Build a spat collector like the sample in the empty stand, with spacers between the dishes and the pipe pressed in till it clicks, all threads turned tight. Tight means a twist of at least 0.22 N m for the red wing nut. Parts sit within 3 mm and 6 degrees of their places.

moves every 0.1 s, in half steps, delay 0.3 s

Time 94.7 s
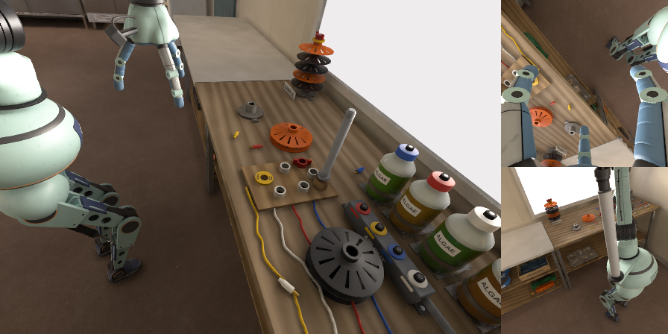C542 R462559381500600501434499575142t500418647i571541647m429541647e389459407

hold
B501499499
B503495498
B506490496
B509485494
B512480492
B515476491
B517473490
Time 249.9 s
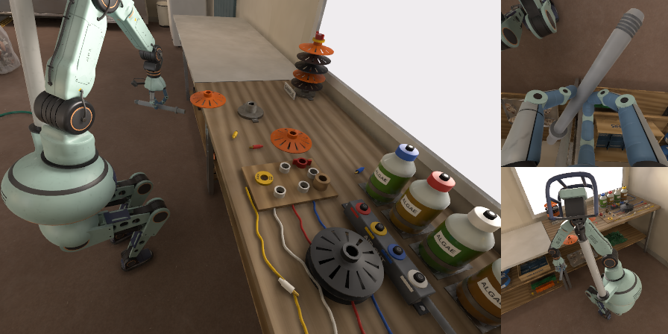C542 R404654530497600500526501597013t500479645i506510641m495510641e394532469

R502476496500524497500
hold
R500498500500502500500
R500500500
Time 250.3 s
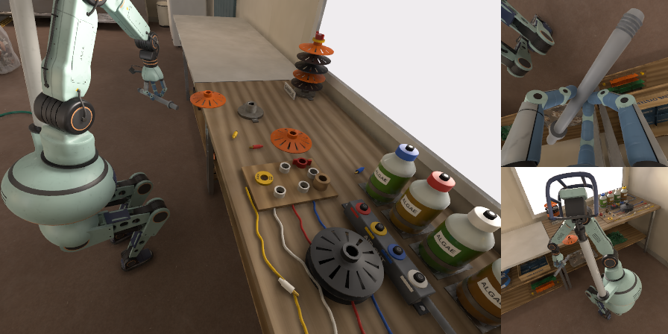C542 R404644528500600500554500584013t500479645i506510641m495510641e392529462

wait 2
R500496500
R500486500e497488500
R497476500e496478501
R499468498e494470499
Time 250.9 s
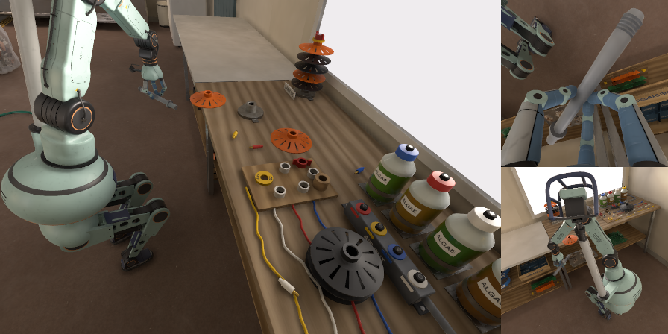C542 R404644528500600500555500583013t500479645i506510641m495510641e391528461

R500462500e494464499
R500452500e492458499
R500444500e489454496
R500448500e490456497
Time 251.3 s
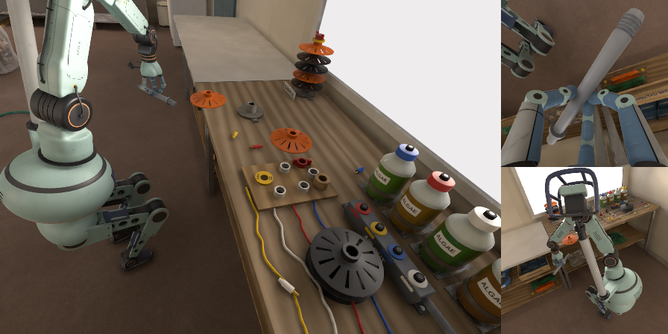C542 R404638528500600500555500583013t500479645i506510641m495510641e390522461

R500458500e493458500
R500460500e494460502
R501462502e495460504
R501462502e495460504
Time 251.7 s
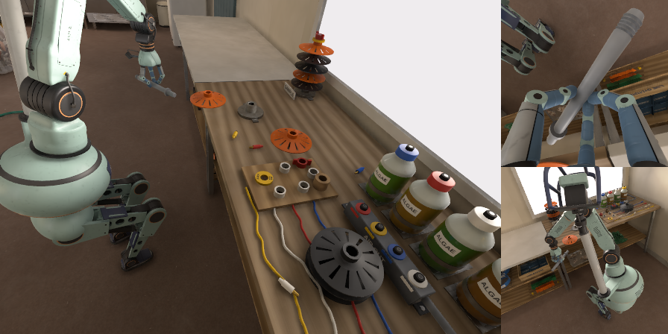C542 R404627528500600500555500583013t500479645i506510641m495510641e388512460

R500464500e495460504
R500460500e496460501
R500460500e496460501
R502460499e496460501
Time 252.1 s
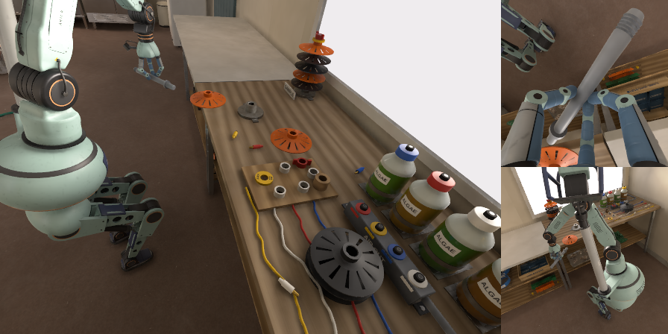C542 R404618528500600500555500583013t500479645i506510641m495510641e387503461

R503462500e497462502
R501462502e497462502
R500462500e497460502
R500456500e497458500
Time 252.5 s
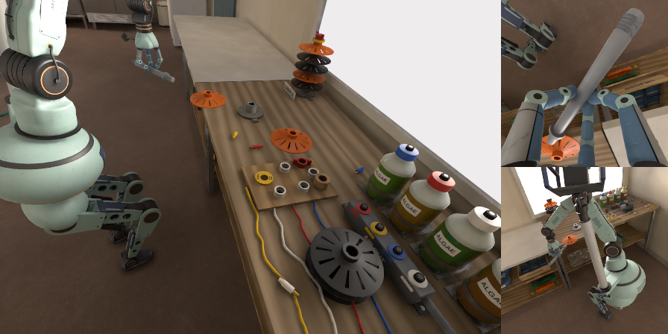C542 R404609528500600500555500583013t500479645i506510641m495510641e386494461

R501454502e497458500
R501458502e498460501
R500462500e498460501
R500460500e498460501
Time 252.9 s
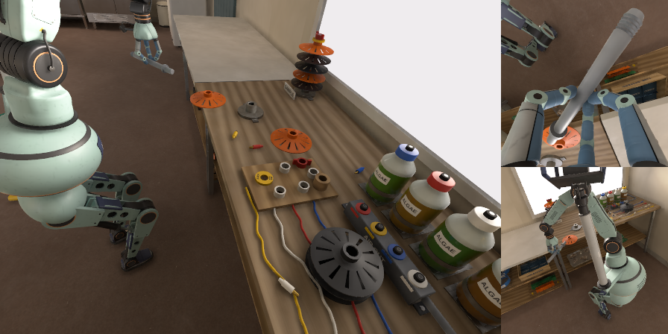C542 R404600528500600500555500583013t500479645i506510641m495510641e386485461

R500460500e498458501
R500458500e498456501
R500458500e500456503
R500460500e499456506
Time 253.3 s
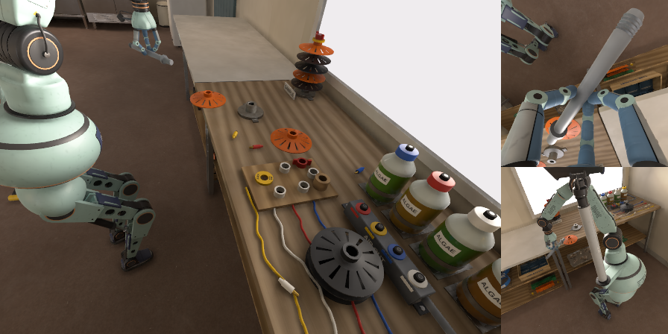C542 R405591528500600500555500583013t500479645i506510641m495510641e386476461

R500468500e500456510
R500478500e502462513
R500488500e502476509
hold
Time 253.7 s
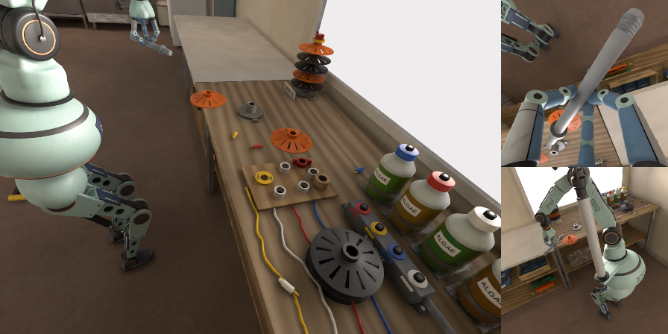C542 R405582528500600501555500583013t500479645i506510641m495510641e386466462

R496498498
hold
R500496500
hold
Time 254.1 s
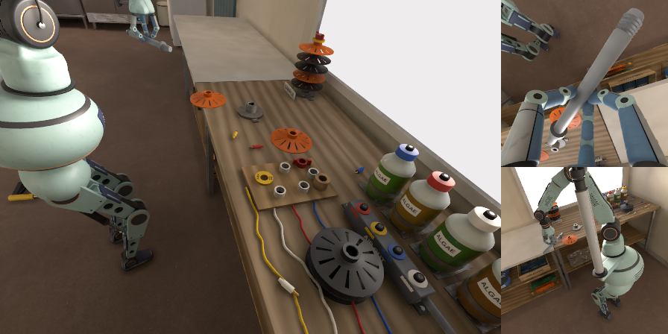C542 R405581528500600500555500583013t500479645i506510641m495510641e386463464

hold
B501498499
B502494498
B503489497
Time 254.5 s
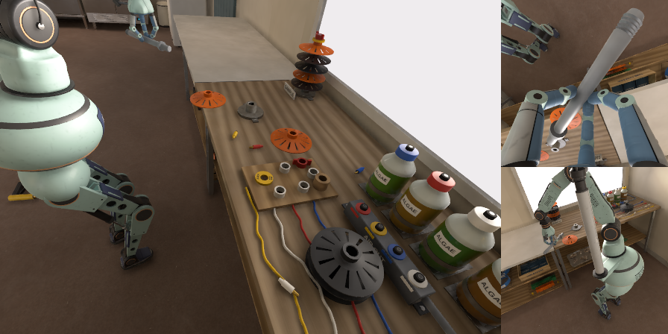C542 R404580528500600500555500583013t500479645i506510641m495510641e386463464

B505484496
B506480495
B506476494
B507473493
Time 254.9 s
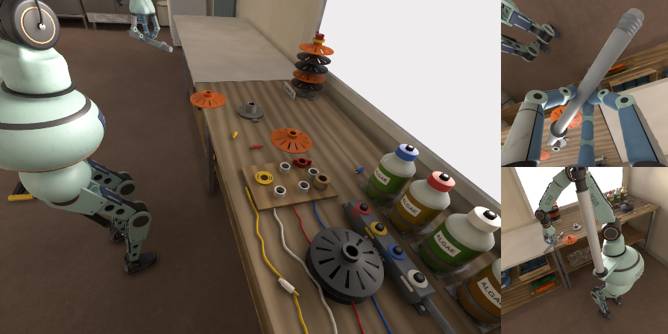C542 R408580526500600500556500583013t500479645i506510641m495510641e390463461

B508471492
B508469491
B509466491
B509465490
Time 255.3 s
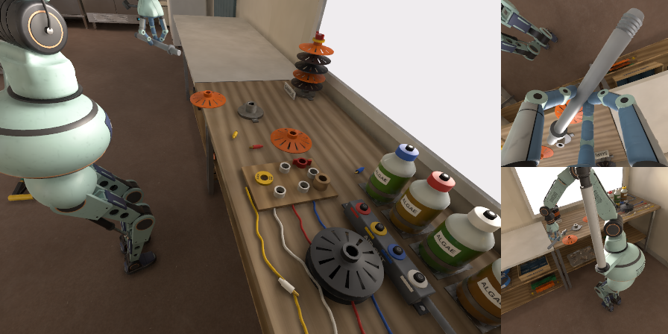C542 R419580519500600500557500582013t500479645i506510641m495510641e400463453

B510463490
B510463490
B510463490
B510464490
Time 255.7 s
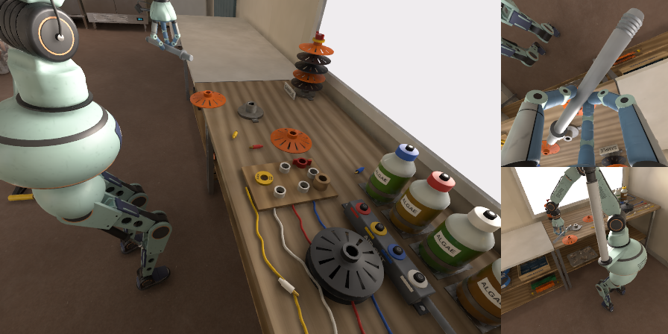C542 R434580508500600500560500580013t500479645i506510641m495510641e414463443

B509465491
B509466491
B508468491
B508471492
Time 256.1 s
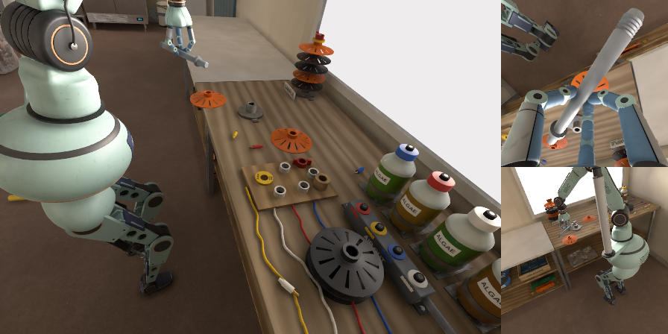C542 R450580496500600500562500578013t500479645i506510641m495510641e428463431

B507474493
B506478494
B505482495
B504485496
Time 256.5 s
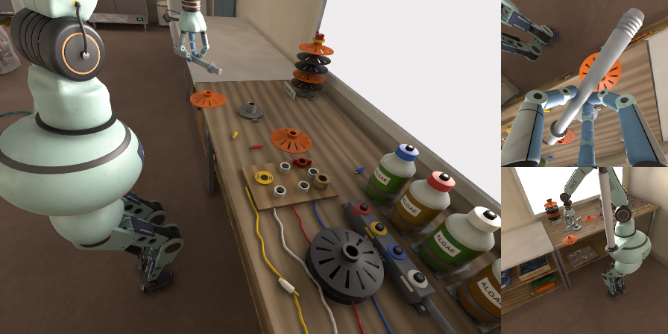C542 R463580485500600501564500577013t500479645i506510641m495510641e439463422

B503489497
B502494498
hold
hold
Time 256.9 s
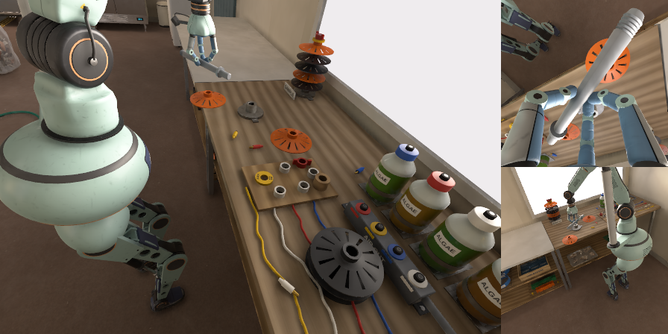C542 R471580479500600501565500576013t500479645i506510641m495510641e445463417

hold
hold
hold
hold
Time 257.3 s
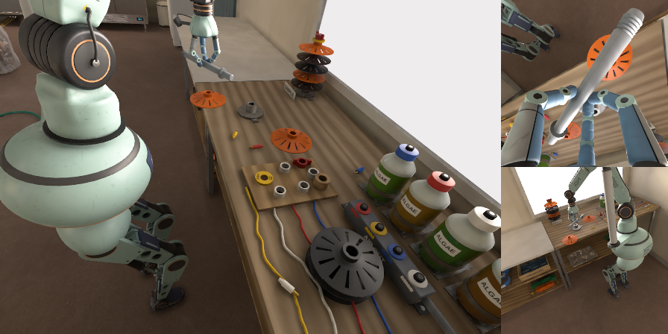C542 R471580479500600500565500576013t500479645i506510641m495510641e445463417

R503484500
R506468501
R513460500
R523460501
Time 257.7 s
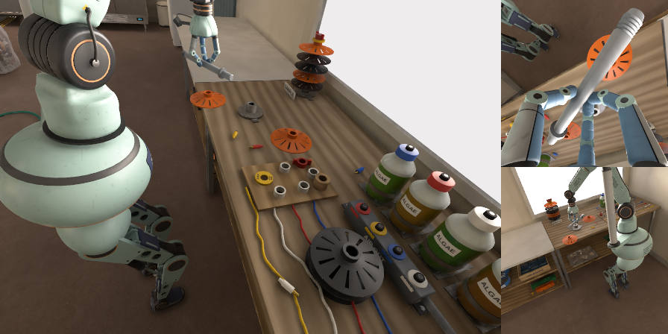C542 R472580479500600500565500576013t500479645i506510641m495510641e445463416

R532464503
R540470503
R544476502504502505500
R547482500510504513500
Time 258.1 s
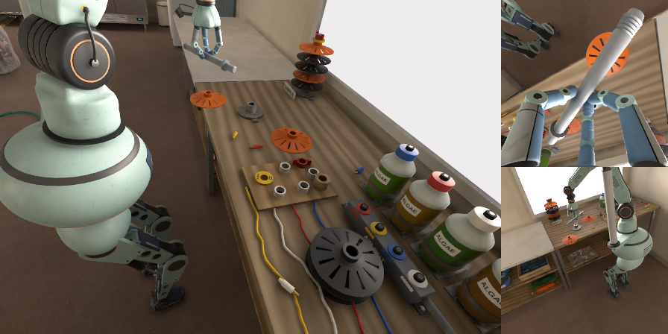C542 R475571479500600501565500576013t500479645i506510641m495510641e444462413

R550488498518508521500
R552494496527512530500
R552498496536514538500
R553500498545516544500
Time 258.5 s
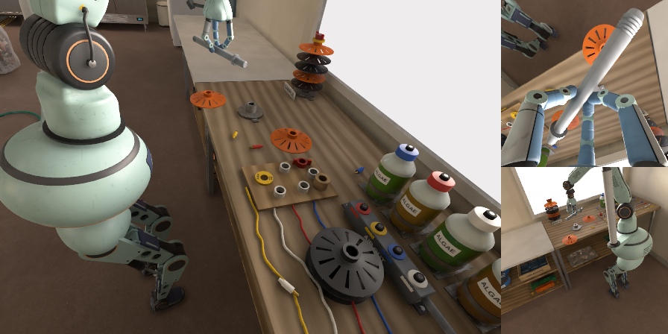C542 R485566479493600506567500574013t500479645i506510641m495510641e449463412

R553502498553518548500
R552504496556518548500
R550508498559520546500
R547512500559520543500
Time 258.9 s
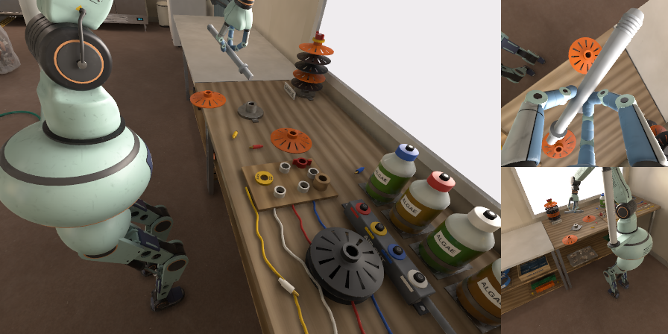C542 R495565480466587537575501566013t500479645i506510641m495510641e462467410

R547516500560518540500
R546520501557518537500
R541526502551516529500
R536532501542514523500
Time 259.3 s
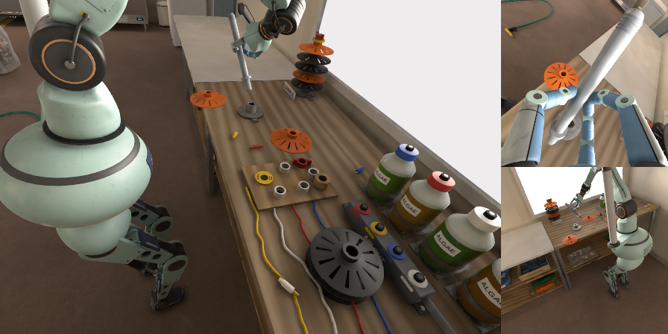C542 R506566480451547574584501555013t500479645i506510641m495510641e481480409

R526540501530510517500
R516544501520506510500
R508542501511502504500
R503534500
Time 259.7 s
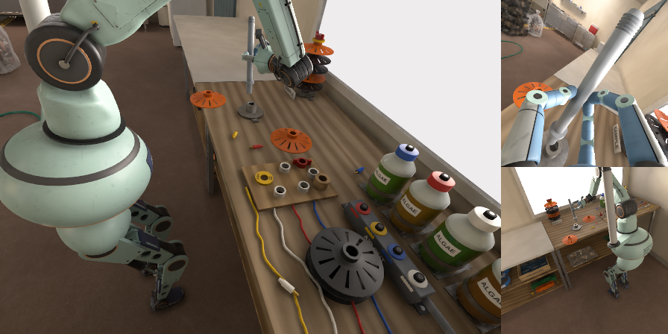C542 R516571481455508589589500545013t500479645i506510641m495510641e496498410

R498520501
hold
hold
hold
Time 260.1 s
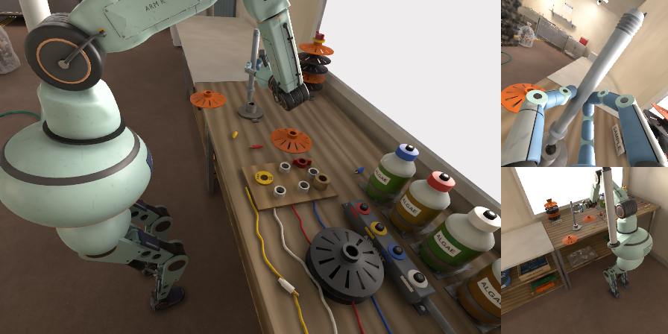C542 R518578481456500590590500544013t500479645i506510641m495510641e500506411

R502502499t500530482i478481479m521481479
R506504501t500531482
R508506501m522480478
R508506501
R508506501
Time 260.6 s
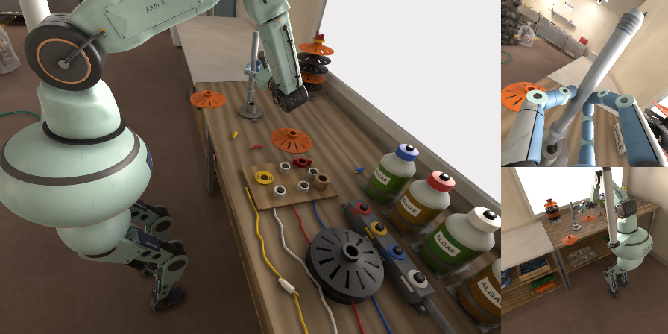C542 R518579481456500590590500544013t500479645i506510641m495510641e501507411

R506508501
R506508501t500530482m521480479
R503510500
R500512500
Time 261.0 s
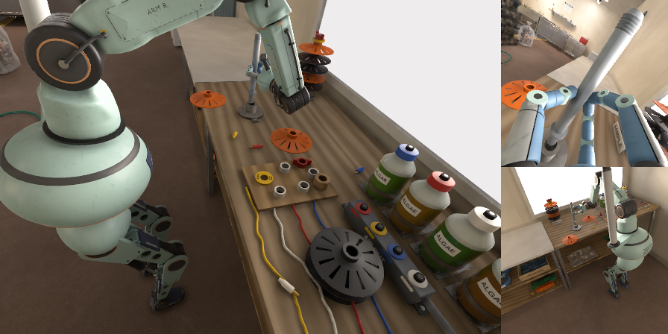C542 R520581481456500590590500544013t500480645i506510641m495510641e502509411

R501500502
R501498502i478481480m520481480
hold
hold
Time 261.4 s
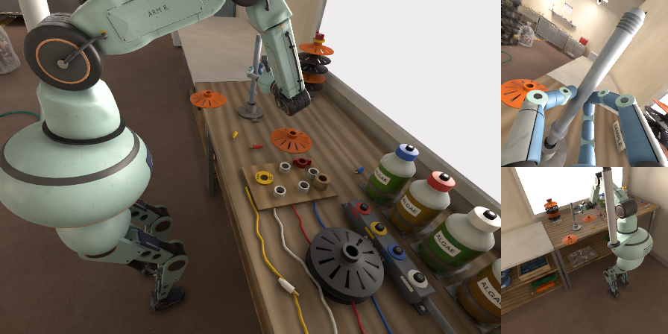C542 R520581481456500590590500544013t500479645i506510641m496510641e502510411

hold
hold
Rt500529483m520481480
R498496501498500501500
R500492500497500502500i479482481m519481481
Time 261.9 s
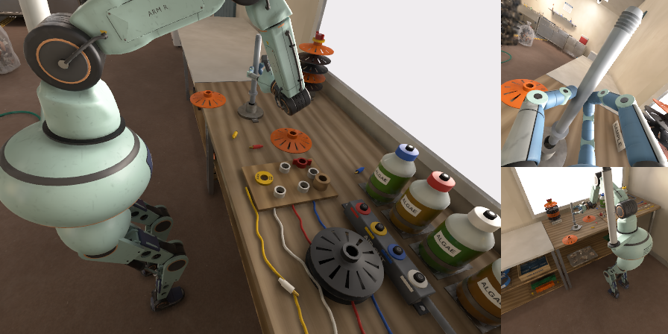C542 R520581481456500590590500544013t500480645i506510641m496510641e502509411

R500492500494500502500
R500496500494500502500
R500498500494500502500
R501502502
R500504500
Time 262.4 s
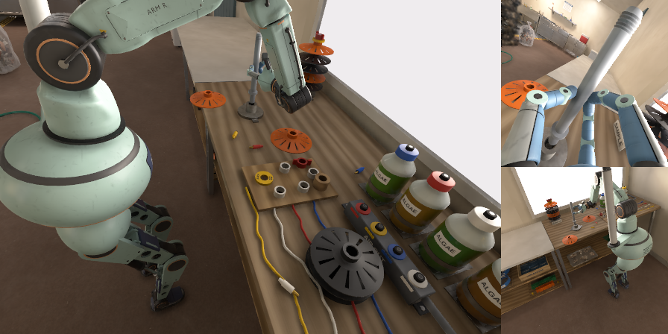C542 R520580481456502590590502544013t500480645i506510641m496510641e501507411

R500506500
R500506500
R500506500
R500508500
